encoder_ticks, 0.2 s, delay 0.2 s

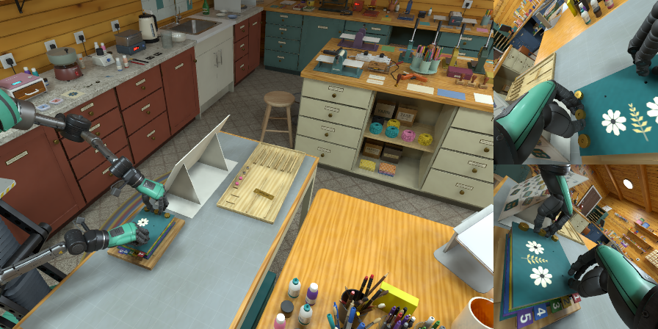R joints 28 14 -49 85 23 -31 5, 517 75 82, 32 28 -91, 66 62 42, 2, tips 15 39 124, 23 56 126, 6 56 126, -10 40 66, -21 39 60. L joints 30 46 -44 100 25 -63 47, 514 228 80, 0 2 -100, -100 -6 0, 14, tips 15 -27 125, 25 -58 127, 6 -56 126, -10 -41 66, -21 -39 60. Torso joints 352. Base. Camera 988 -568 977, -12 78 -61, 99 17 1
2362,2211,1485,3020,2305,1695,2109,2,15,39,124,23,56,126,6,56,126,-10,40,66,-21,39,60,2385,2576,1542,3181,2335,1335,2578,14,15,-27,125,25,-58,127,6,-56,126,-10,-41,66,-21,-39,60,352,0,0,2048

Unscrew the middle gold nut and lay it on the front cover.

2360,2210,1483,3011,2304,1698,2107,16,13,25,126,23,55,125,6,55,126,-10,41,66,-21,39,60,2466,2658,1451,3131,2624,1518,2212,0,16,-41,121,22,-44,123,6,-51,122,-10,-41,63,-21,-39,57,351,0,0,2048
